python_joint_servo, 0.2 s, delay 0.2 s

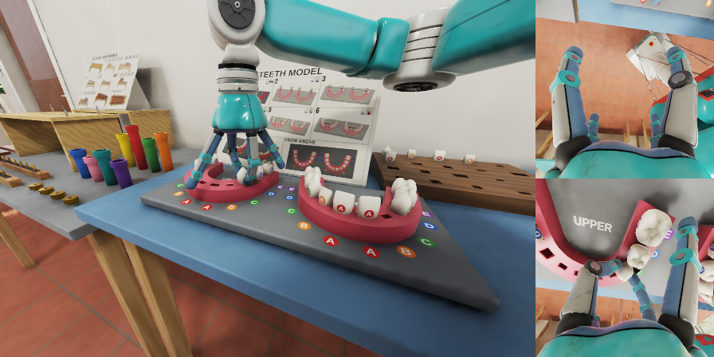R joints 76 46 -61 108 85 -96 -110, 434 -144 859, 0 1 -100, -100 -9 0, 16, tips 0 -15 124, 84 0 118, 0 15 124, -85 0 117. L joints 118 48 -73 98 -59 98 -12, 391 91 1091, 0 0 -100, 0 -100 0, 126, tips 0 73 123, 73 0 123, 0 -73 123, -73 0 123. Torso joints 348. Base. Head -29 23. Camera 159 -44 974, 81 -44 -39, -48 -88 0
right.servo_j([1.322, 0.797, -1.071, 1.880, 1.479, -1.682, -1.915])
right.gripper.move(0.016)
right.move_thumb(0.000, -0.015, 0.124)
right.move_index(0.084, 0.000, 0.118)
right.move_middle(0.000, 0.015, 0.124)
right.move_ring(-0.085, 0.000, 0.117)
left.servo_j([2.060, 0.840, -1.270, 1.708, -1.030, 1.711, -0.201])
left.gripper.move(0.126)
left.move_thumb(0.000, 0.073, 0.123)
left.move_index(0.073, 0.000, 0.123)
left.move_middle(0.000, -0.073, 0.123)
left.move_ring(-0.073, 0.000, 0.123)
torso.move(0.348)
base.move(0.000, 0.000, 0.000)
head.move(-0.498, 0.401)

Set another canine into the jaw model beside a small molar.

right.servo_j([1.342, 0.803, -1.054, 1.883, 1.505, -1.702, -1.909])
right.gripper.move(0.037)
right.move_thumb(0.000, -0.027, 0.123)
right.move_index(0.092, 0.000, 0.113)
right.move_middle(0.000, 0.027, 0.124)
right.move_ring(-0.090, 0.000, 0.113)
